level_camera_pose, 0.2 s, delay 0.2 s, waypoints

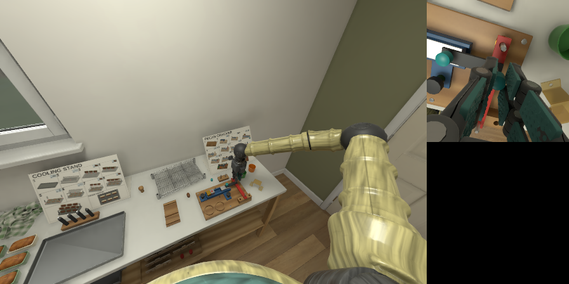R 156 752 619, 0 100 0, 92 0 40, 13. Base. Camera 864, 0 60 80, 100 0 0
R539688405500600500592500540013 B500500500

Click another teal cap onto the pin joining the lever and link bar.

R538690404500600501592500539000
